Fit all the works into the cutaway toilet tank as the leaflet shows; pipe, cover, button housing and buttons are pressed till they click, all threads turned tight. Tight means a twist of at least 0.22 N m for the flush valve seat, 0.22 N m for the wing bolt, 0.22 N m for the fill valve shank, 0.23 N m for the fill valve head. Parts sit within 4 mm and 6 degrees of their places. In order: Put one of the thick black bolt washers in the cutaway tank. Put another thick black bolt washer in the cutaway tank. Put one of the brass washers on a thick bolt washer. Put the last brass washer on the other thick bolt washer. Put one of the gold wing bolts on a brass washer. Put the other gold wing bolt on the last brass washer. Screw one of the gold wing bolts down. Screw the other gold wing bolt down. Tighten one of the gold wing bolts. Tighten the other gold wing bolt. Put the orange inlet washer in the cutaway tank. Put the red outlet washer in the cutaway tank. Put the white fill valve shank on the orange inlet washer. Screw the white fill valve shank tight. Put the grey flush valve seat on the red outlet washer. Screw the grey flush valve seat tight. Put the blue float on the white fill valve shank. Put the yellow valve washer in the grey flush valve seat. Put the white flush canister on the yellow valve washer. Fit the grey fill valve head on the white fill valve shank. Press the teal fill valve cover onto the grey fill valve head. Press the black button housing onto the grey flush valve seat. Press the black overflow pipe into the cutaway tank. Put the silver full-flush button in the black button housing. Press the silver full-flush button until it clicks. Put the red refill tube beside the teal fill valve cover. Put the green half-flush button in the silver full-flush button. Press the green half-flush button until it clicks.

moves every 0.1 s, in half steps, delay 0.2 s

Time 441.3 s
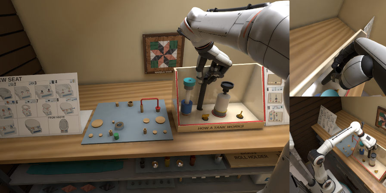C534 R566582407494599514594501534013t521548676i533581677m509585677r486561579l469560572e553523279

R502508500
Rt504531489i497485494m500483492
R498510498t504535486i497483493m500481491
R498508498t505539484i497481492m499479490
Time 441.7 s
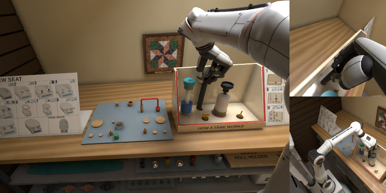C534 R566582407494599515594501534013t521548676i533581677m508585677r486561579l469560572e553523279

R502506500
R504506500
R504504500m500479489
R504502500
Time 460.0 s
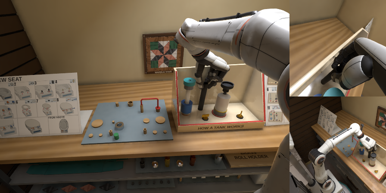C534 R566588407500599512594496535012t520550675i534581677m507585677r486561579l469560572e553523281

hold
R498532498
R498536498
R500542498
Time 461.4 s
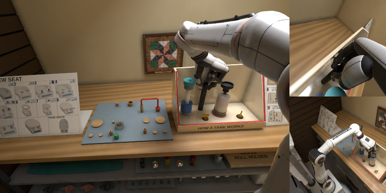C534 R566590407501599512594495534011t522550675i535580677m506585677r486561579l469560572e553523281

R502500498
R502500498
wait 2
Rt502520493i497491497m501490496
R502502498t500499500i500499500m500499500
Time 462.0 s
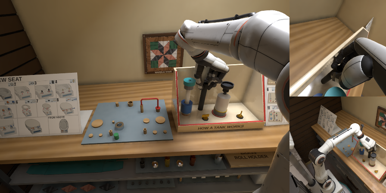C534 R566589406501599511594496534011t522550675i535580677m507586677r486561579l469560572e553523282

Ri500501500m500501500
Rt500499500i500501500m500502500
Rt500500499i500502500m500502500
Rt500499500i500503500m500503500
Rt500497500i500504500m499504500
Rt500497500i500504500m500502500
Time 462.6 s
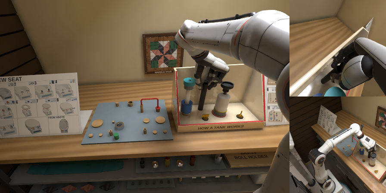C534 R566589406500599511594496534017t522547675i535583677m506588677r486561579l469560572e553523281

Ri500503499m500499500
hold
Rt500501500i500502500
R500502502
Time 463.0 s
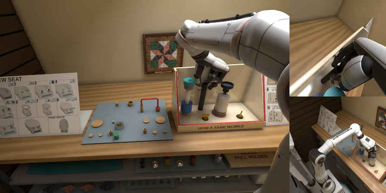C534 R566589406500599511594496534022t522544675i535586676m506590677r486561579l469560572e553523281

R500492502
R500472502i501501500r501500500l499500500
R500454502
R498446500
R487438493i501501501r499500500l501500500
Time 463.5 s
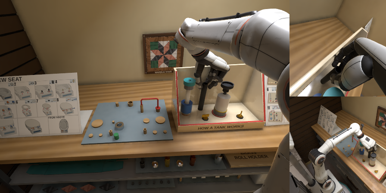C534 R566585406500599511594496534021t522545675i535586677m506589677r486561579l468560572e553523281

R466428481
R443434467498498500500t499499500i500502500m501500500r499499502l502498503
R426454456496498500500t499498501i499502500m502501500r500497509l502496505
R414474453496496500500r500498506l501498505
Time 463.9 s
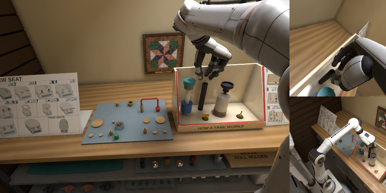C534 R561571403500599511594496534022t522545675i536588677m506589677r486561579l468560572e552523279

R406492454494496500500t500498501i498501501r500496506l500499504
R404508456494494500500t500493501i499507501m501507501r500497505l501499507
R403524462492494501500t500488500i499513500m501513500l501499506
R405536470492494501500t500489500i500512500r500500503l501500505
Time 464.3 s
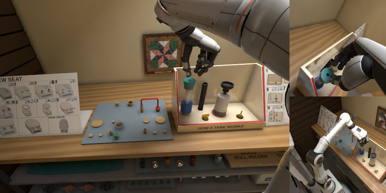C534 R543566394501600509593496536026t521542676i534590678m508590677r486557587l469556578e552523277

R406548476492494503500t500493500r500501502
R410556479494496502500r500501502
R414562483494496502500r500501502
R414568485494494502500
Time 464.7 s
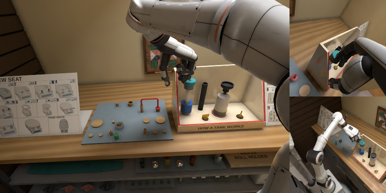C534 R523574388501600505591497540051t521531677i534603678m509603677r486556592l470556584e548523280

R417566487494496502500
R415566487496496502500
R413564491498498502500
R413564493
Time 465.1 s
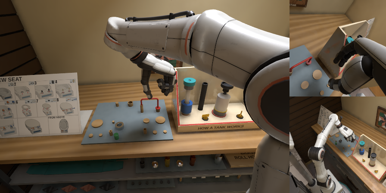C534 R504587385501600501590499543052t521530677i534603678m509603677r486557593l470556585e541525286

R413564493
R415562493
R413562495
R413564495
